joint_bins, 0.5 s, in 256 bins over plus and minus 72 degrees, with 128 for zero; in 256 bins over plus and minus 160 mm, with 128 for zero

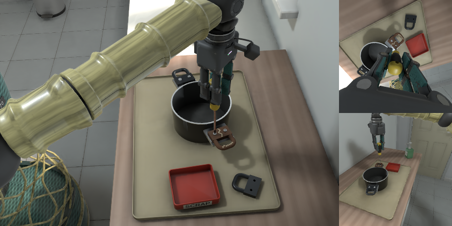R joints 119 24 77 77 116 95 -101, 830 -59 237, 0 0 -100, -48 -88 0, 27. Torso joints 435. Camera 845 -688 836, -13 67 -73, 99 14 -5

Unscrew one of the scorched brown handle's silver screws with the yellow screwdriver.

134 126 117 127 136 122 209 40 128
